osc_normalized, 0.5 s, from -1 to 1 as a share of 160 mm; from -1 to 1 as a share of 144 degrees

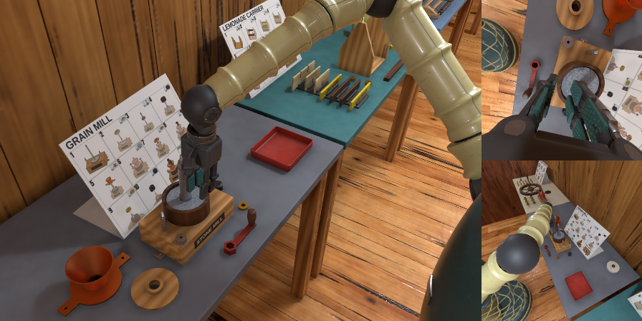R 741 -87 191, 8 -1 -100, 96 -26 8, 27. Base. Camera 398 615 903, 25 -73 -63, -95 -33 0

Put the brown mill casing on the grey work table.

[-0.003, -0.017, -0.101, -0.002, -0.003, 0.001, 0.52, 0.000, 0.000, 0.000]
